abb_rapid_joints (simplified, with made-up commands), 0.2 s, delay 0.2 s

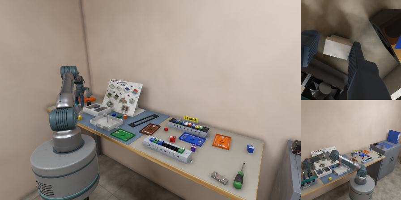R joints -36 54 61 0 65 -147, 607 416 31, 0 0 -100, 4 -100 0, 50. Torso joints 119. Base. Camera -597 -756 597, 89 33 -32, 35 -94 0
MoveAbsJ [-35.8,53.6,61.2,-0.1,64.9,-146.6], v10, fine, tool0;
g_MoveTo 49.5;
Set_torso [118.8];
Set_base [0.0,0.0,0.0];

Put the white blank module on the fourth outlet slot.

MoveAbsJ [-36.0,53.8,60.9,-0.2,64.9,-146.2], v10, fine, tool0;
g_MoveTo 43.5;
Set_base [0.0,0.1,0.0];
